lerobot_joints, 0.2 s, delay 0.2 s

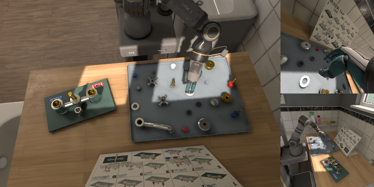R joints 19 26 67 117 -75 64 122, 440 193 958, 10 6 -99, 84 -53 5, 31, tips 13 18 104, 20 61 105, 5 61 105. Torso joints 537. Base. Camera 747 -16 1600, -42 0 -91, 7 100 -3
{"j1.pos": 18.9, "j2.pos": 25.8, "j3.pos": 67.3, "j4.pos": 117.2, "j5.pos": -75.1, "j6.pos": 63.8, "j7.pos": 121.7, "grip.pos": 38, "thumb_x.pos": 12.7, "thumb_y.pos": 17.8, "thumb_z.pos": 104.1, "index_x.pos": 20.1, "index_y.pos": 61.0, "index_z.pos": 105.2, "middle_x.pos": 5.3, "middle_y.pos": 61.1, "middle_z.pos": 105.1, "t1.pos": 537.0, "forward.pos": 0.0, "left.pos": 0.0, "turn_left.pos": 0.0}

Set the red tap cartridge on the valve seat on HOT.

{"j1.pos": -5.6, "j2.pos": 40.5, "j3.pos": 61.7, "j4.pos": 100.5, "j5.pos": -79.2, "j6.pos": 75.9, "j7.pos": 119.1, "grip.pos": 38, "thumb_x.pos": 12.9, "thumb_y.pos": 17.4, "thumb_z.pos": 103.9, "index_x.pos": 20.1, "index_y.pos": 61.2, "index_z.pos": 104.9, "middle_x.pos": 5.3, "middle_y.pos": 61.1, "middle_z.pos": 105.1, "t1.pos": 537.2, "forward.pos": 0.1, "left.pos": 0.0, "turn_left.pos": 0.0}
